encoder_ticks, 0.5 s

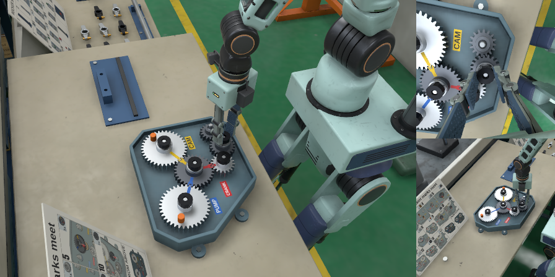R joints -12 9 -19 146 6 26 -127, 298 -32 101, 0 -1 -100, -91 -42 0, 31. Torso joints 405. Base. Camera 605 551 828, -27 -60 -75, -94 34 7
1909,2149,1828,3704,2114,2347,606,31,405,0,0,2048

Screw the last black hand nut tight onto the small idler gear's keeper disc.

1909,2149,1828,3704,2114,2347,606,46,405,0,0,2048
